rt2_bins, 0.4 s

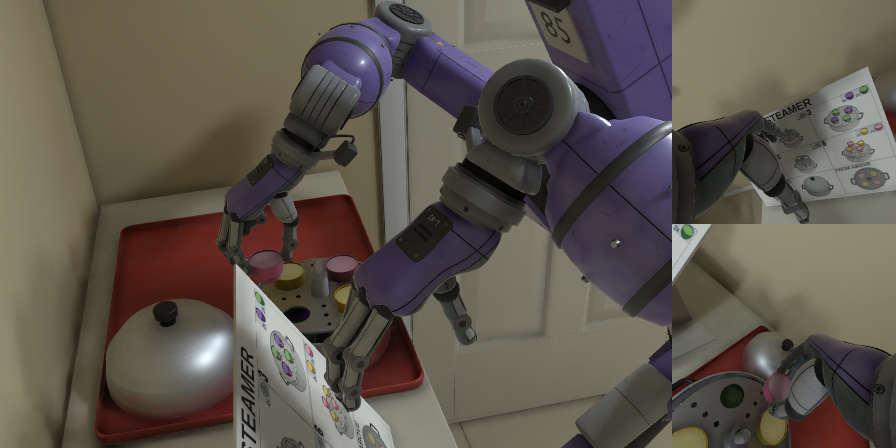R 524 -248 146, 0 0 -100, 100 -10 0, 39, tips 15 18 124, 24 72 126, 6 72 125, -10 43 55. L 520 143 275, 0 0 -100, -100 0 0, 96, tips 15 12 123, 21 -106 124, 4 -106 125, -13 -107 122. Base. Camera 738 577 693, -31 -80 -51, -91 40 -7

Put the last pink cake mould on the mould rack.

0 117 164 120 127 129 145 192 128 128 128 128 128 128 128 128 128 128 128 128 128 128 128 128 128 128 0 128 128 128 128 128 128 128 128 128 128 128 128 128 128 128
